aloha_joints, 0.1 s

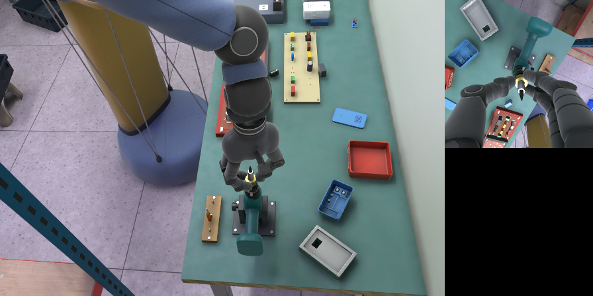R joints 121 37 -147 87 -54 26 -92, 855 -435 985, -1 0 -100, -66 -75 1, 12, tips 0 -17 176, 15 16 177, -15 19 178. Torso joints 738. Base. Camera 1122 -799 1712, -41 43 -80, 81 57 -10
[2.104, 0.641, -2.563, 1.524, -0.943, 0.450, -1.605, 0.08, 0.000, -0.017, 0.176, 0.015, 0.016, 0.177, -0.015, 0.019, 0.178, 0.738, 0.000, 0.000, 0.000]

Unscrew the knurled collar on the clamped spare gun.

[2.110, 0.640, -2.571, 1.533, -0.935, 0.446, -2.016, 0.00, 0.000, -0.004, 0.171, 0.015, 0.009, 0.175, -0.015, 0.008, 0.174, 0.738, 0.000, 0.000, 0.000]
